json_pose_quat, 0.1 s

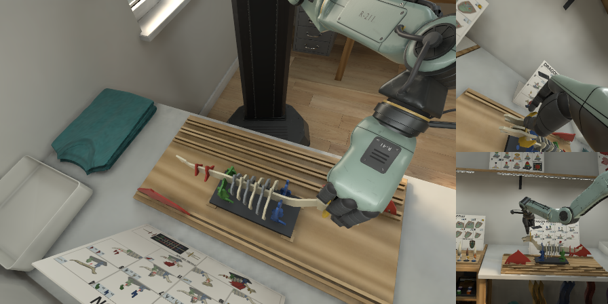R 786 156 232, 3 -16 -99, 85 -51 10, 5, tips 20 40 148, 21 75 150, 8 53 78, -13 51 70. Base. Camera 936 26 656, -52 -17 -84, -10 99 -14
{"arm": {"position": [0.786, 0.156, 0.232], "rotation": [0.075, 0.870, 0.487, -0.027], "gripper": 0.005, "thumb": [0.020, 0.040, 0.148], "index": [0.021, 0.075, 0.150], "middle": [0.008, 0.053, 0.078], "ring": [-0.013, 0.051, 0.070]}, "base": [0.000, 0.000, 0.000]}

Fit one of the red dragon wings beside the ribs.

{"arm": {"position": [0.786, 0.156, 0.250], "rotation": [0.074, 0.869, 0.487, -0.032], "gripper": 0.003, "thumb": [0.020, 0.040, 0.149], "index": [0.021, 0.072, 0.150], "middle": [0.008, 0.054, 0.084], "ring": [-0.013, 0.049, 0.078]}}
